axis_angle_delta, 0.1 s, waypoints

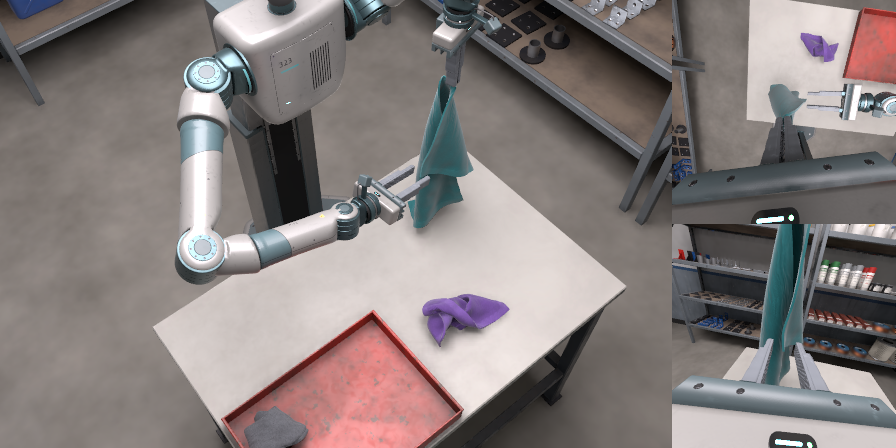R 467 78 288, -10 97 -24, 99 11 0, 40. L 457 181 546, 0 0 -100, 26 -97 0, 3. Base. Camera 1274 -698 1690, -48 31 -82, 61 79 -6

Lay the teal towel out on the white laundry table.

right position: -0.5 2.3 0.0; rotation: -0.16 -0.46 -0.88 0.5
left position: 0.0 0.0 0.0; rotation: -0.02 -0.19 -0.98 0.6; gripper: 0.0
base: 0.0 0.0 0.0
